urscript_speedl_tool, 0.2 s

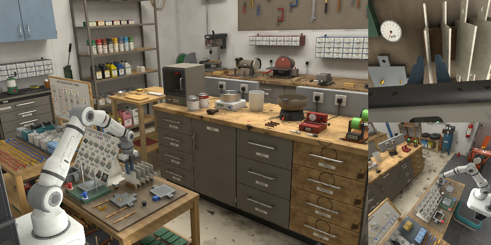R -360 841 1813, 0 100 -1, 69 1 72, 18. Base. Camera 954, -1 29 96, 100 5 0

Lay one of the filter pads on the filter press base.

speedl(in_tool([0.002, 0.001, 0.000, 0.00, 0.00, 0.00]), a=5)
rq_move(254)
set_base([0.000, 0.000, 0.00])
